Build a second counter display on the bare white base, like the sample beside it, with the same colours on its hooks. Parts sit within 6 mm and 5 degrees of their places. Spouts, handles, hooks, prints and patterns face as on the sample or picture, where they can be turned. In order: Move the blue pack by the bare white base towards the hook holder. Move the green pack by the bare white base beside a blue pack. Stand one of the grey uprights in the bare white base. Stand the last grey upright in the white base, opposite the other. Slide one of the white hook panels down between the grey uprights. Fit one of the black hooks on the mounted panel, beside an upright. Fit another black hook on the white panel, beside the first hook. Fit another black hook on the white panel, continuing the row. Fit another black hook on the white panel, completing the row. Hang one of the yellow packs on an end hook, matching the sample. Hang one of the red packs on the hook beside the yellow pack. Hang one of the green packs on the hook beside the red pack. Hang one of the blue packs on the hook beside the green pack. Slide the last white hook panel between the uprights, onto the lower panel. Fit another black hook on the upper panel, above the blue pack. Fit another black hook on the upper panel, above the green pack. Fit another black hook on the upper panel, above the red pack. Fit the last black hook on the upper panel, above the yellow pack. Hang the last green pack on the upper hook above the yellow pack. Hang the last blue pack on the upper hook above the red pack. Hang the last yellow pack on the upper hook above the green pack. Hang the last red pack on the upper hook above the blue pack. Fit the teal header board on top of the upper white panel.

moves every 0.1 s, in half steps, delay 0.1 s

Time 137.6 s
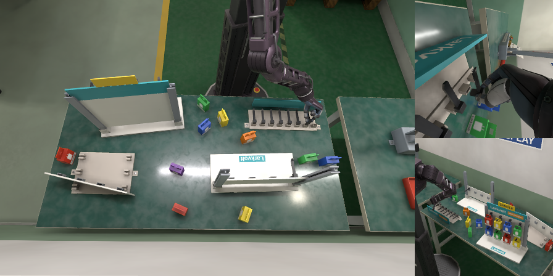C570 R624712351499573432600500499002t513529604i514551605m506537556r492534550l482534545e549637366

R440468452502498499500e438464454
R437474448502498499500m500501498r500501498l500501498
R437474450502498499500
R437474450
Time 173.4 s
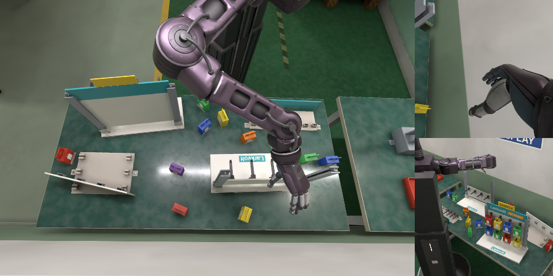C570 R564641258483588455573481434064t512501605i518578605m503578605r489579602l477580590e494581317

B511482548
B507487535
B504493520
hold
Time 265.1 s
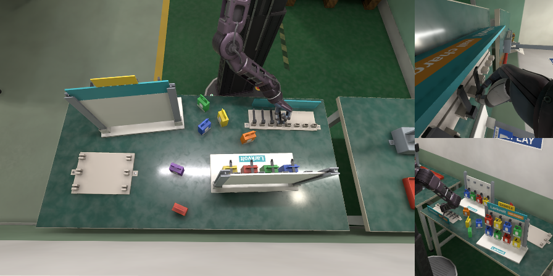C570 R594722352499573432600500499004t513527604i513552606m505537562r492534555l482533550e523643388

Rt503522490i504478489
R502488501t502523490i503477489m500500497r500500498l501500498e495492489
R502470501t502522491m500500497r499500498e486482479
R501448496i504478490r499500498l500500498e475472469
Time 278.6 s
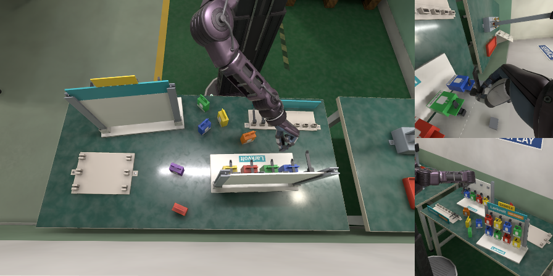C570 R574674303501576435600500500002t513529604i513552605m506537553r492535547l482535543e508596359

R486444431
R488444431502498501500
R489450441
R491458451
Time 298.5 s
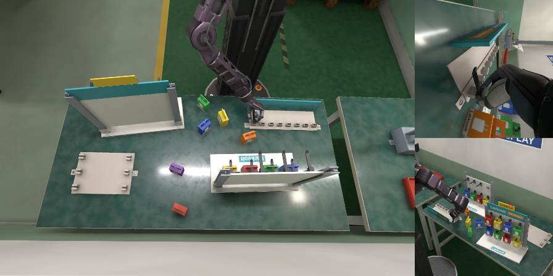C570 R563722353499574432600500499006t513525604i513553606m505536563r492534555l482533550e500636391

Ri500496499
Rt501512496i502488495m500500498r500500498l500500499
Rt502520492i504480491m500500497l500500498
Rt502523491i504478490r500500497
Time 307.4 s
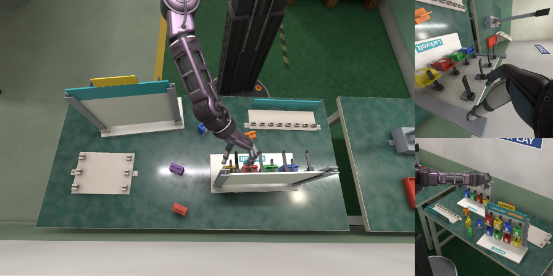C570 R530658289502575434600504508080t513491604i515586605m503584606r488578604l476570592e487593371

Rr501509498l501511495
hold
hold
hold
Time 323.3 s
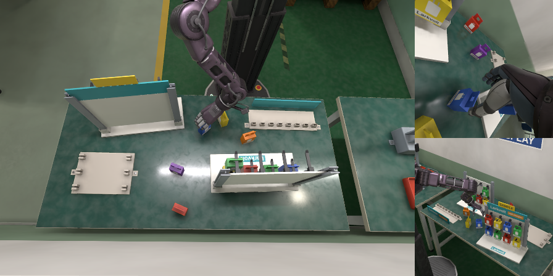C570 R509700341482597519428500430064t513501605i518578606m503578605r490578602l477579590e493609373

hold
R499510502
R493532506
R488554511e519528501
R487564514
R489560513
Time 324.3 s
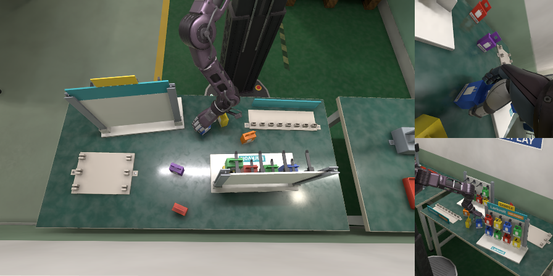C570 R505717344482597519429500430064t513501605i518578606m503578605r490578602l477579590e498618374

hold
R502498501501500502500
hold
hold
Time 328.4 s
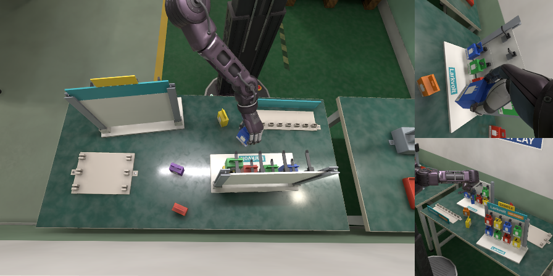C570 R545679319482597481573500432049t514507605i518569606m503569605r490563602l477565592e493590366

R530476480500458500500
R525476477500458500500
R518478475500458500500
R514480474500458500500
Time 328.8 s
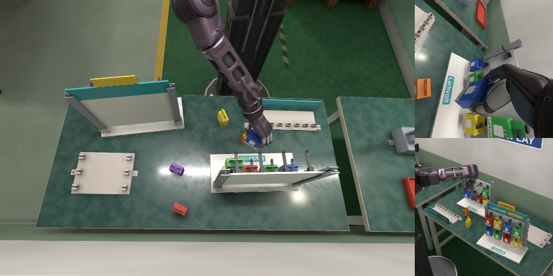C570 R551675314489597477589500455049t514507605i518569606m503569605r490563602l477565592e500582361

R507484471500458500500
R501486471500458500500
R494490470500460500500
R489494472500464500500
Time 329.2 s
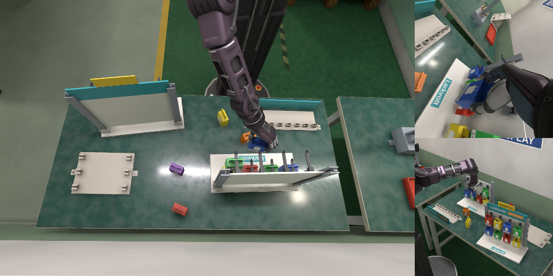C570 R552672307496597474599500483049t514507605i518569606m503569605r490563602l477565592e508579357

R486498479500470500500e510526497
R488500485500478500500e502526501
Rt499507500e499516502
hold
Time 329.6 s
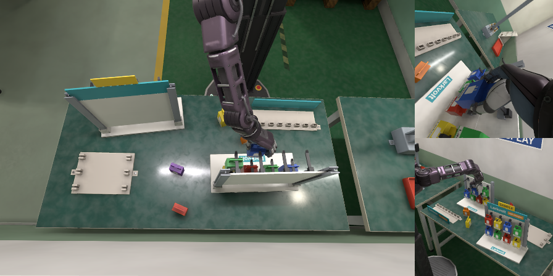C570 R549672303501597474600500502049t514507605i518569606m503569605r490563602l477565592e509584357

hold
hold
R501498498502496501500
R502498491504494501500
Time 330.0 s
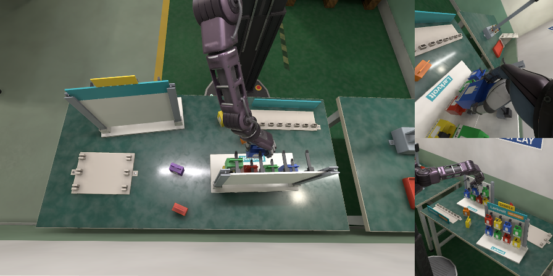C570 R549672303501597474600500502049t513507605i518569606m503569605r490563602l477565592e510584357

R506498482504494501500e519526495
R506498474e518534497
R504500466e525538500
R502502467e531542498
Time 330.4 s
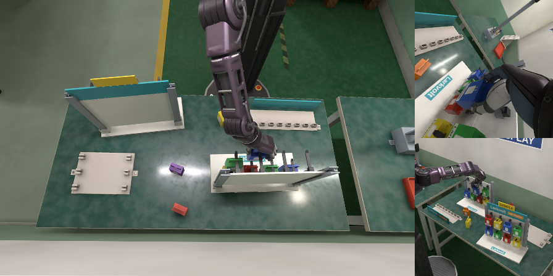C570 R550672299501597477600500505049t513507605i518569606m503569605r490563602l477565592e514590356

R500504469e535546499
R500506477e535542501
R501504487e525528502
Re510514499
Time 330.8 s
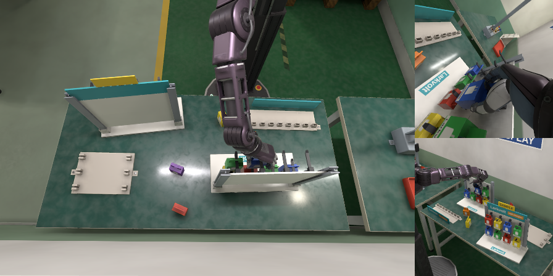C570 R550673293501597477600500505049t513507605i518569606m503569605r490563602l477565592e521597356

hold
hold
hold
Rt500504500i500498500m500499500
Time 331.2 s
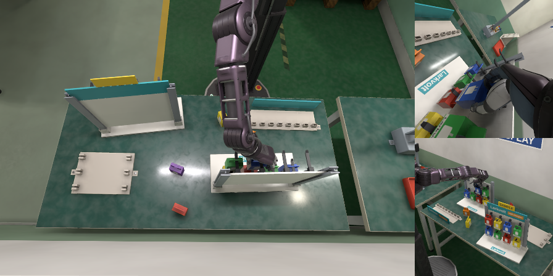C570 R550673292501597477600500505049t513507605i518569606m503569605r490563602l477565592e521598356

Rt500501500i500499500m500499500
Rt500498500i500502500m500502500r500502500l500502500
Rt500496500i500505500m500504500r500505500l500505500
Rt500493500i500508500m500509500r500513500l500511499
Rr500513500l501510499
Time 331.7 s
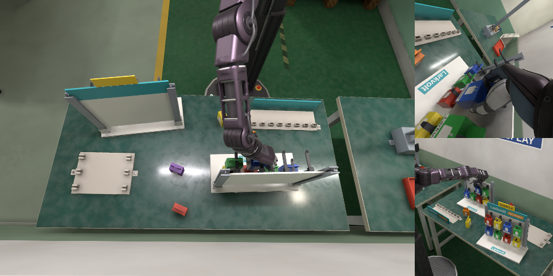C570 R550673292501597477600500505057t513503605i518574606m503573605r490569602l476571592e521598356

Rt500497500m500505500
hold
R502488506l500502499
R501466510
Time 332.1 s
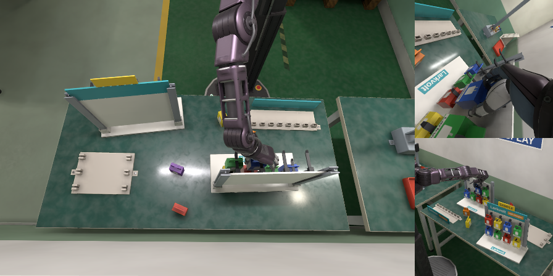C570 R550673292501597477600500505065t513500605i518578606m503578605r490578602l477578591e520597356

R500446515e447444503
R499432521500502500500e438438508
R498442533498510501500l500499501e430436516
R494466557496522501500
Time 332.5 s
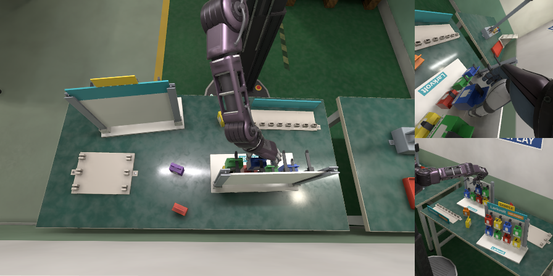C570 R549663295501597476600500504065t513500605i518578606m503578605r490578602l477579590e508585357

R494492574496532499500l500499500
R499508577494536493500l500501500
R502520570491536490500
R497530561491536490500l500500501
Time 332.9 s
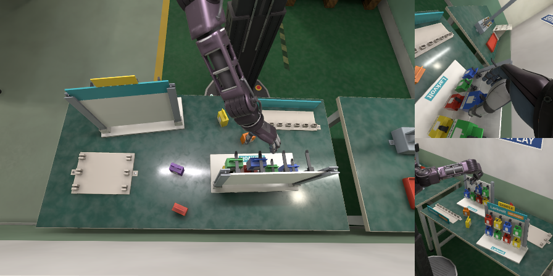C570 R548661308497596473598498483065t513500605i518578606m503578605r490578602l477579590e496576363

R488538559493538496500l500500501
R475546564500536506500e482510511
R469552572505536511500e477520514
R470556574505538513500e469544523
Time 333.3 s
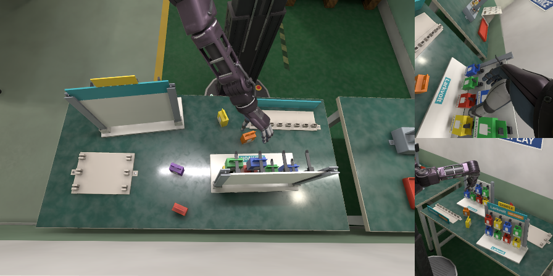C570 R545670320491595471591497459065t513500605i518578606m503578605r490578602l477578590e492578366

R476558574503540510500l500499500e464566530
R481558571500540506500e464578536
R483558569497540505500e473586538
R484556566495540503500e480586540
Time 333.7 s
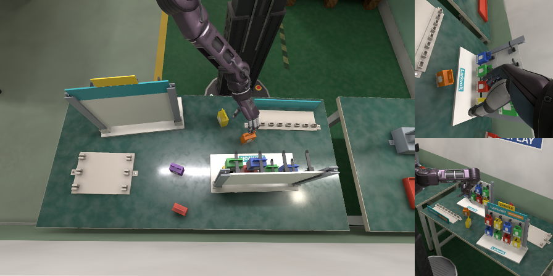C570 R539681334478595477577502436065t513500605i518578606m503578605r490578602l477578590e485592372

R485558568495542503500e491582536
R486556566495542503500l500500501e505574526
R488556565495540503500
R489554561495538503500
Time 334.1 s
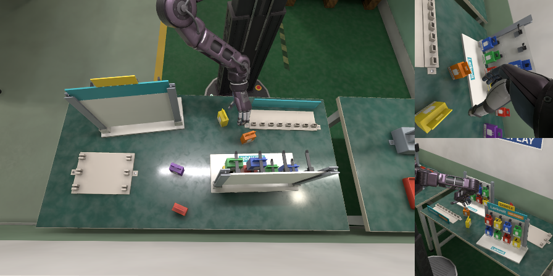C570 R536692347470594482556502417065t513500605i518578606m503578605r490578602l477578590e485607378

R489548553497534503500l500501500
R494534539499526502500
R497522528499516502500
R499510513
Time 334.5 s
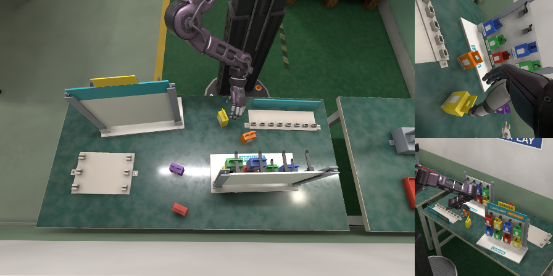C570 R534701357465593487537501407065t513500605i518578606m503578605r490578602l477578590e489616380

R501504504500502500500
hold
hold
hold
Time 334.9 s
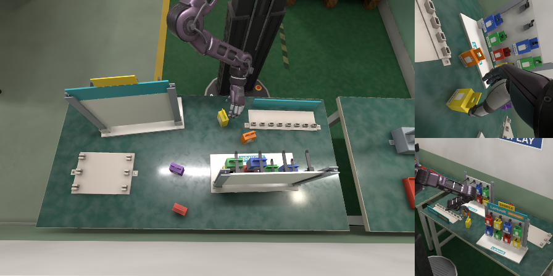C570 R534702357465593487536501407065t513500605i518578606m503578605r490578602l477578590e489616380

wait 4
R493520498
R484544494498500501500
R477560492e514522505
R477562492e518522504
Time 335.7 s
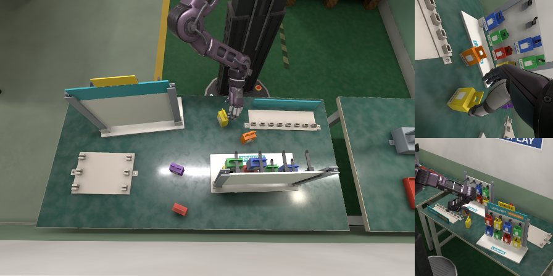C570 R532707357465593487536500407065t513500605i518578606m503578605r490578602l477578590e490619381

R480556493
R484544496
R491524498
hold
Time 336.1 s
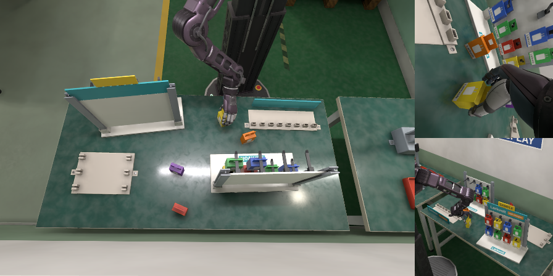C570 R527717355465593486536500407065t513500605i518578606m503578605r490578602l477578590e493623382

hold
hold
Rt500502500i500497500m500495500r500495500l500495501
hold
Ri500497500r500495500l500495501
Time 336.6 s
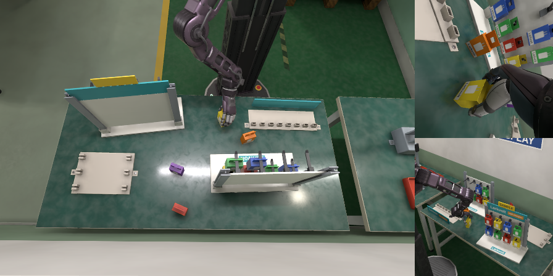C570 R527718355465593486536500407062t513501605i518576606m503576605r490576602l477575592e493623382

Rt500502500i500497500m500495500r500495500l500497500
R502500499i500497500m500495500r500495500l500500499
Ri500497500m500495500r500495500l499501499
Rt500502500i500496500m500495500r500495500l499503498
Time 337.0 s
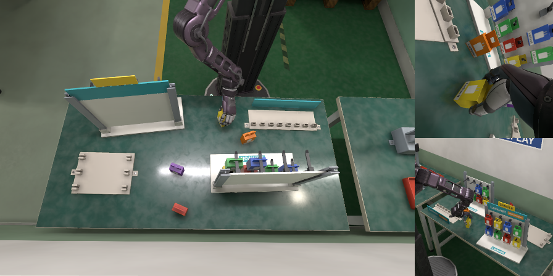C570 R527718355465593486536500407055t513503605i518573606m503570606r490570602l478568593e493623382

Rm500495500r500495500l499503498
Ri500496500m500498500r500495500l499504498
Rt499497500i500496500m500500499r500495500l499507498
Ri500496500r500495500l499507498
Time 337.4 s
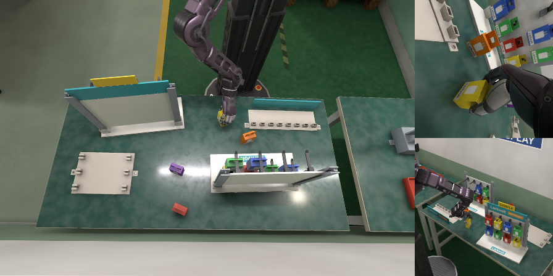C570 R527718355465593486536500407051t513504605i518569606m503567606r490564602l477568593e493623382

Ri500495500r500495500
Rt500497499i500495499r500495500
Ri500494500r500495500
Rt500502500i500499499r500502500
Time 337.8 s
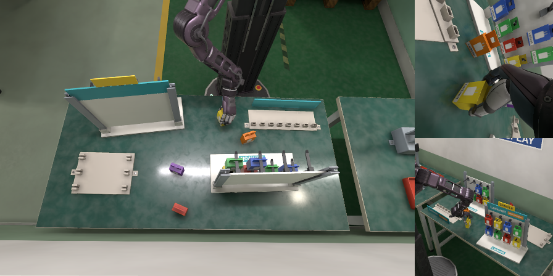C570 R527718355465593486536500407053t512499605i518564605m503568605r490558602l477572593e493623382

Rt500509501i500499500m500498500
R502486499500498500500
R505462497500496500500t500508501i500496500m500497500r500501500
R513442486500488500500t500505500i500494499r500499500
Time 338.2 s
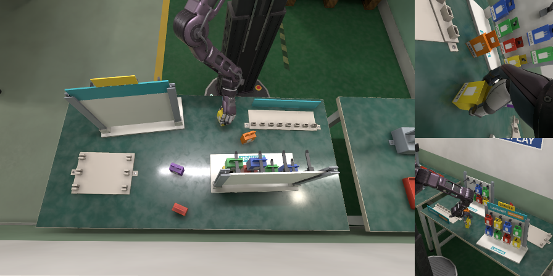C570 R527716355465593486536500407050t512503605i518565606m503566605r490560602l477572592e491621382

R524436475500478500500i500493499e480454480
R536438462500468500500
R542442456500464500500t501507500r500499500
R548444452500460500500
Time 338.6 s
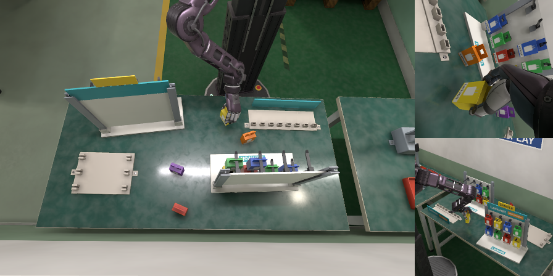C570 R532704349468593481551500414050t512502605i518563605m503565605r490559602l477573592e488612378

R548446452500460500500
R550448454500460500500
R552448453500462500500
R554452455500462500500
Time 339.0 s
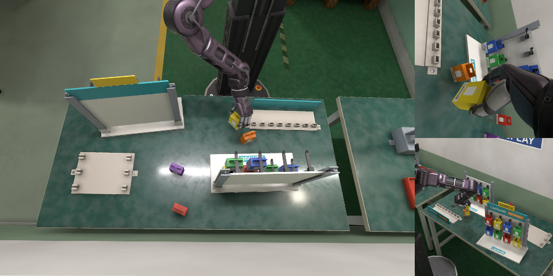C570 R542694339474593473572500431049t513502605i518563605m503565605r490559602l477573592e489604373

R556454454500464500500
R559454456500464500500
R561456455500464500500
R558458454500464500500
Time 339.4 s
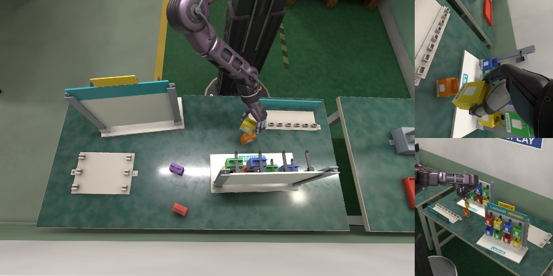C570 R553685330481593467587500451049t513502605i518563605m503565605r490559602l477573592e495596366

R557460450500462500500
R552462445500462500500
R548464438500460500500
R539470434500462500500
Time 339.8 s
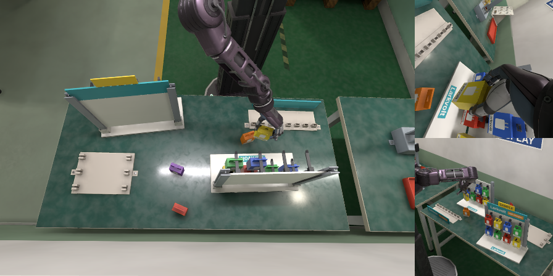C570 R564677319490593464597500475049t513502605i518563605m503565605r490559602l477573592e505587359

R530474432499464498500
R520480441500468500500
R511486454498476501500
R505492472498484501500
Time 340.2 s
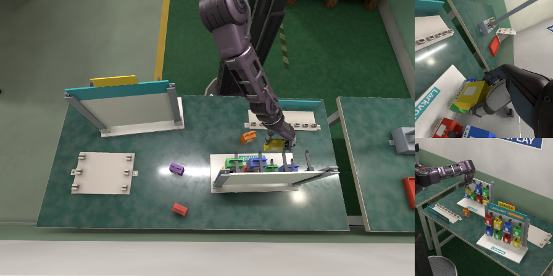C570 R569673306499593462600500498049t513502605i518563605m503565605r490559602l477573592e516584355

hold
hold
Rt500507501m500498500r500499500
hold
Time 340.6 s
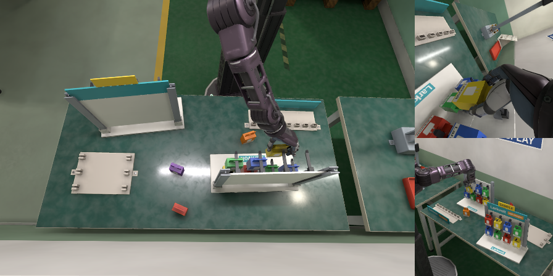C570 R569673304501592462600500503049t513502605i518563605m503565605r490558602l477573592e517585355

hold
hold
hold
R501498504
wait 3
R506498498498502501500
R510498491496506499500
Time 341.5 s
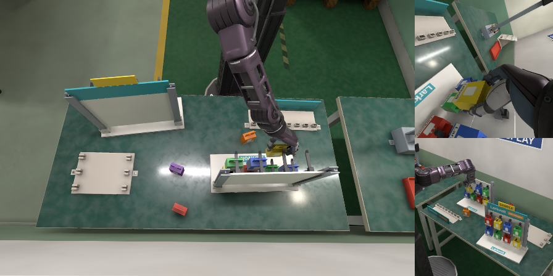C570 R569672303501592461600500503049t513502605i518563605m503565605r490558602l477574592e517585355

R511498480
R507500471498502499500
R504500468
R502502468e518524499
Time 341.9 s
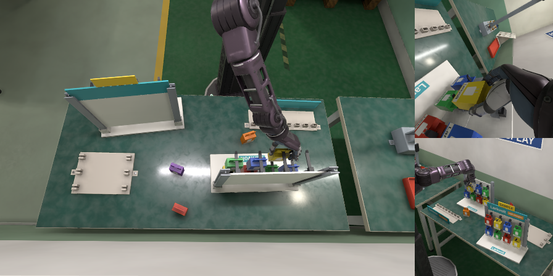C570 R571673298501592460600499501049t513502605i518563605m503565605r490558602l477574592e520587354

R501504471e518528499
R500508475e517528502
hold
hold
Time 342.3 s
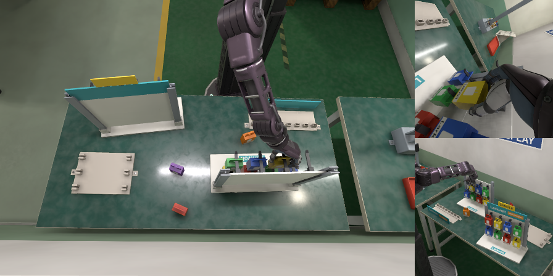C570 R571674293501592460600499501049t513502605i518563605m503565605r490558602l477574592e524592354

R501498502
R501498502
hold
hold
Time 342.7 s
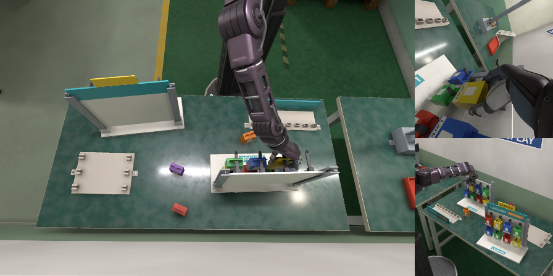C570 R571674293501592460600499500049t513502605i518563605m503565605r490558602l477574592e523592354

Rt500504500i500497500m500499500l500501500
Rt500501500i500500501m500499500l500501500
Rt500498500i500502500m500502500r500502500l500502499
Rt500496501i500504500m500505500r500505500l500504499
Rt500494500i500512499m500512500r500510500
Ri500513500m500512500r500518500
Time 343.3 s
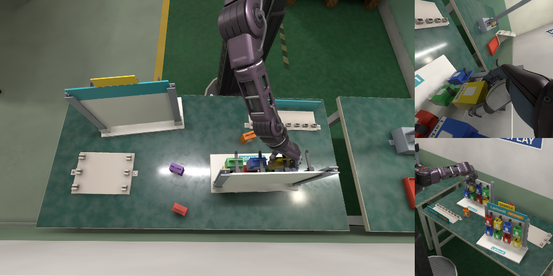C570 R571674293501592460600499501056t513498605i518566606m503568605r490561602l477575592e523592354

Rt500499499m500508500r500516500l500503499
Rt500502500
Rt500505500l500502499
Ri499500500
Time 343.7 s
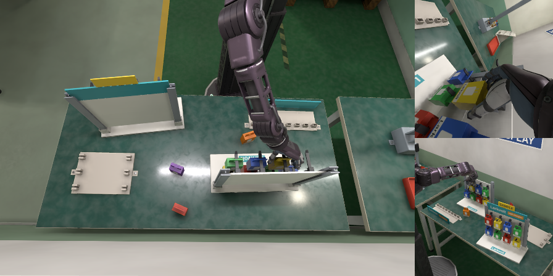C570 R571674293501592460600499501068t513497605i518578606m503578605r490578602l477578591e523592354

hold
hold
hold
hold
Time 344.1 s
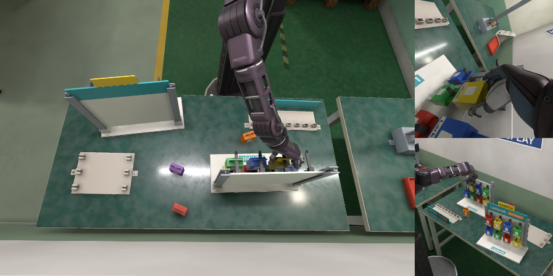C570 R571674293501592460600499501065t513501605i517578606m503578605r490578602l477576591e523592354

R502488506
R502468516
R500448525
R498436532
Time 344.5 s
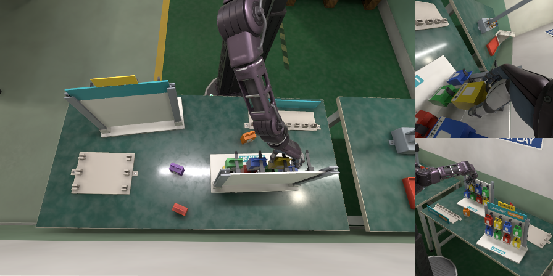C570 R571670294501592460600499500065t513501605i517578606m503578605r490578602l477576591e520586354

R481436538498508501500
R454446547497522503500
R427466552495532503500
R408486551493538504500
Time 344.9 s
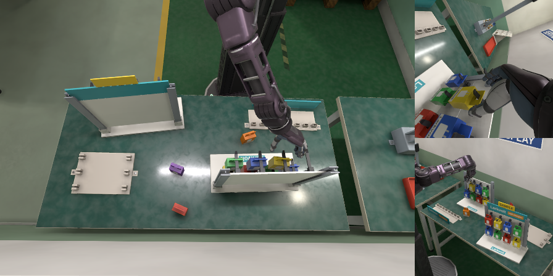C570 R565659302496591458600500491064t513501605i517578606m503578605r490578602l477576591e509572357

R401508549491538504500
R400526543491538504500
R403544540493540504500e410558552
R410558536493540504500
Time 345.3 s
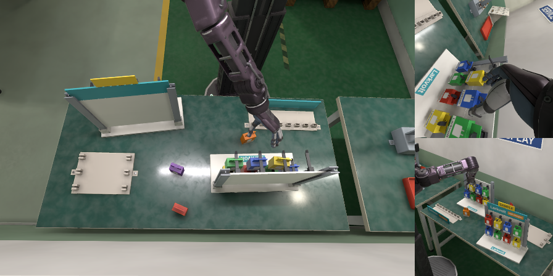C570 R545661311483588455594501466064t513501605i517578606m503578605r490578602l477576591e491576366

R416570534493540506500e433598559
R423574530491540506500e452592554
R427578529491540506500
R437578527491536504500
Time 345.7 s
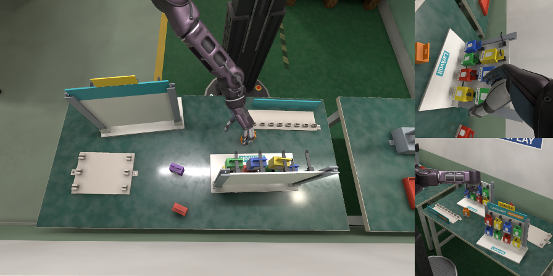C570 R526677318466584459579502439064t513501605i517578606m503578605r490578602l477576591e481593376

R450568523493530504500
R463554518494524502500
R478532512496516501500
R491516506
